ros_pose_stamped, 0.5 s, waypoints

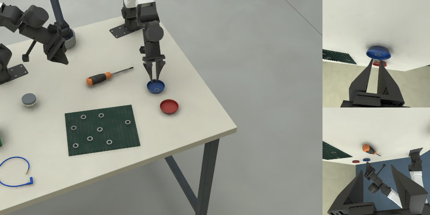R 207 -85 121, 33 72 -61, -93 35 -8, 75. L 422 180 40, 60 -24 -76, 37 93 0, 19. Camera 1582 -594 1398, -55 39 -74, 55 83 2
right_pose: {position: {x: 0.2071, y: -0.0854, z: 0.1207}, orientation: {x: -0.525, y: 0.728, z: 0.220, w: 0.382}}
right_gripper: {position: 0.0750}
left_pose: {position: {x: 0.4218, y: 0.1799, z: 0.0404}, orientation: {x: 0.178, y: 0.921, z: -0.066, w: 0.340}}
left_gripper: {position: 0.0193}

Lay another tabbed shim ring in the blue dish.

left_pose: {position: {x: 0.4219, y: 0.1818, z: 0.0379}, orientation: {x: 0.177, y: 0.920, z: -0.066, w: 0.343}}
left_gripper: {position: 0.0185}
